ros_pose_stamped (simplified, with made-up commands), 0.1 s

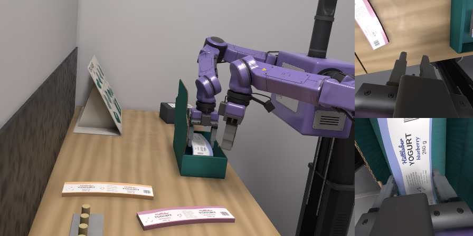R 426 24 68, 0 0 -100, 100 -2 0, 68. L 408 297 162, 9 -1 -100, -37 -93 -3, 29. Base. Camera 718 1364 507, -14 -96 -25, -99 12 11
right_pose: {position: {x: 0.4261, y: 0.0244, z: 0.0677}, orientation: {x: 0.715, y: 0.699, z: -0.002, w: 0.001}}
right_gripper: {position: 0.0682}
left_pose: {position: {x: 0.4079, y: 0.2966, z: 0.1619}, orientation: {x: -0.982, y: 0.186, z: -0.044, w: 0.005}}
left_gripper: {position: 0.0291}
base: {forward: 0.0000, left: 0.0000, turn_left: 0.000}

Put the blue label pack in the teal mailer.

right_pose: {position: {x: 0.4254, y: 0.0240, z: 0.0282}, orientation: {x: 0.715, y: 0.699, z: -0.001, w: 0.001}}
right_gripper: {position: 0.0653}
left_pose: {position: {x: 0.4080, y: 0.2962, z: 0.1622}, orientation: {x: -0.982, y: 0.186, z: -0.043, w: 0.005}}
